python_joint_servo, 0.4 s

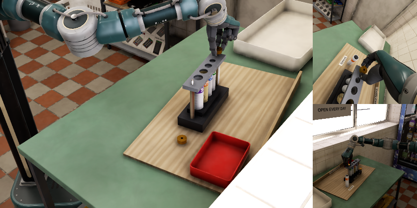R joints 79 40 -63 54 97 -75 -47, 689 -242 184, -1 0 -100, 56 83 -1, 20, tips 15 29 124, 23 64 124, 6 65 125, -10 41 57, -22 42 51. Torso joints 693. Base. Camera 530 -1219 748, -3 79 -61, 100 -1 -5
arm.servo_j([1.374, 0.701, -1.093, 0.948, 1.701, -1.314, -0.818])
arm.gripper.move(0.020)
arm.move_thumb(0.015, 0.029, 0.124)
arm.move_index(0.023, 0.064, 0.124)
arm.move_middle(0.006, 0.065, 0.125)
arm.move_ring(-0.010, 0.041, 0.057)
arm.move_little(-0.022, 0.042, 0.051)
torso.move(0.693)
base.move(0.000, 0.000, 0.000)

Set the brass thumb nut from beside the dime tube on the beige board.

arm.servo_j([1.386, 0.687, -1.085, 0.918, 1.714, -1.343, -0.865])
arm.gripper.move(0.005)
arm.move_thumb(0.015, 0.043, 0.120)
arm.move_index(0.023, 0.059, 0.123)
arm.move_middle(0.006, 0.057, 0.122)
arm.move_ring(-0.010, 0.042, 0.056)
arm.move_little(-0.021, 0.042, 0.051)
